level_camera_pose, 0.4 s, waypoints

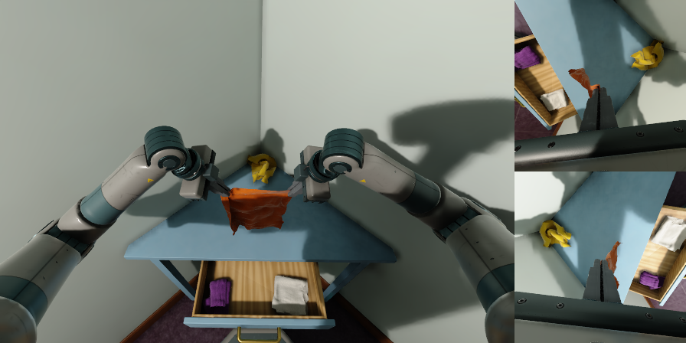R 105 530 384, -22 93 31, -1 31 -95, 2. L -96 532 386, 33 91 26, 10 -31 95, 2. Base. Head 0 49. Camera 1597, 0 75 66, 100 0 0
R526632346478593531499531405002 L476633347533591526510469595002 B500500500 E500500

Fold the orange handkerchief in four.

R527633345478593530499530405000 L476634346530593522527470591000
